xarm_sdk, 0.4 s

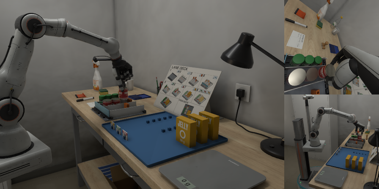R 722 43 143, 11 -17 -98, 79 62 -2, 31, tips 21 30 176, 22 101 178, 9 64 89, -14 60 80, -31 59 72. Base. Camera -159 -1023 423, 68 70 -23, 71 -70 -2
arm.set_servo_cartesian([721.6, 43.1, 142.6, -179.0, 11.6, 128.4])
arm.set_gripper_position(192)
arm.move_thumb(21.3, 30.3, 176.3)
arm.move_index(22.1, 100.6, 177.8)
arm.move_middle(8.8, 64.1, 89.1)
arm.move_ring(-13.9, 60.0, 79.7)
arm.move_little(-31.0, 59.1, 72.4)
base.move(0.0, 0.0, 0.0)

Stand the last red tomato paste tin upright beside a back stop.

arm.set_servo_cartesian([721.7, 43.4, 133.6, -179.0, 11.6, 128.4])
arm.set_gripper_position(97)
arm.move_thumb(22.5, 48.4, 173.1)
arm.move_index(23.9, 83.6, 174.0)
arm.move_middle(8.8, 64.1, 89.0)
arm.move_ring(-14.1, 60.3, 79.3)
arm.move_little(-29.9, 58.2, 72.9)
base.move(0.0, 0.1, 0.0)
